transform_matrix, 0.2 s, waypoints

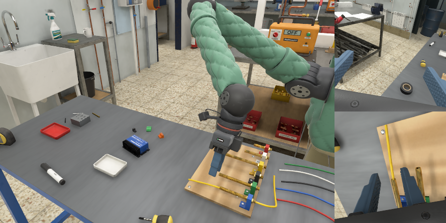R 711 -360 89, 34 -6 -94, -94 -9 -33, 32. L 838 90 319, 59 -79 -17, -81 -58 -10, 110. Camera 1191 -176 566, -70 -51 -49, -58 81 -2
right matrix: 0.061 -0.940 0.336 0.711 -0.995 -0.086 -0.059 -0.360 0.084 -0.330 -0.940 0.089; gripper: 0.032
left matrix: 0.018 -0.811 0.585 0.838 -0.193 -0.577 -0.793 0.090 0.981 -0.098 -0.167 0.319; gripper: 0.110

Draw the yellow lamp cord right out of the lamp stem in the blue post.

right matrix: 0.060 -0.940 0.336 0.712 -0.995 -0.085 -0.059 -0.360 0.084 -0.331 -0.940 0.085
left matrix: 0.018 -0.811 0.585 0.839 -0.191 -0.577 -0.794 0.090 0.981 -0.098 -0.165 0.318
